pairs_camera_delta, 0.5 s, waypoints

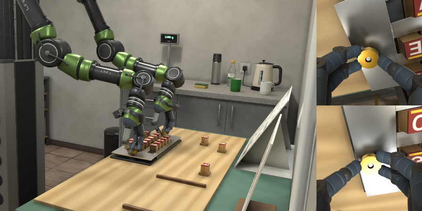R -90 152 1205, -2 97 23, 46 -20 87, 19, tips 0 -18 144, 12 17 146, -12 19 146. L 18 107 1460, -2 97 22, -72 14 -67, 20, tips 0 19 145, 12 -19 146, -12 -17 146. Base. Camera 442, 5 -98 -19

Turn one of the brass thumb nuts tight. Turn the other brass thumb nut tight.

R: position x=-1 y=-1 z=+2 rotation rx=-3.8 ry=+77.0 rz=+16.0 grip=-15 thumb thumb_x=+0 thumb_y=+9 thumb_z=-3 index index_x=+0 index_y=-7 index_z=-2 middle middle_x=+0 middle_y=-10 middle_z=-3 | L: position x=-1 y=-1 z=+3 rotation rx=-3.7 ry=+77.0 rz=+15.9 grip=-15 thumb thumb_x=+0 thumb_y=-9 thumb_z=-3 index index_x=+0 index_y=+8 index_z=-3 middle middle_x=+0 middle_y=+7 middle_z=-2 | base forward=+0 left=+0 turn_left=+0.0
